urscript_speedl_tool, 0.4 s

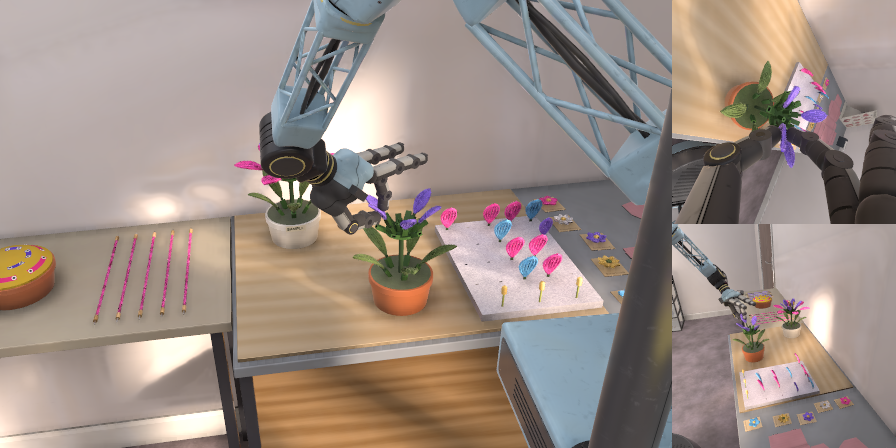R 55 614 1082, 53 70 48, 57 -71 42, 4, tips 0 -16 176, 30 118 163, 0 11 178, -30 120 161. Camera 864, -2 51 86, 100 3 0

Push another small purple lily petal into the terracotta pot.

speedl(in_tool([0.000, -0.004, 0.016, 0.00, 0.00, 0.00]), a=5)
rq_move(253)
set_thumb([0.000, 0.000, 0.000])
set_index([0.000, 0.000, 0.000])
set_middle([0.000, 0.000, 0.000])
set_ring([0.000, 0.000, 0.000])
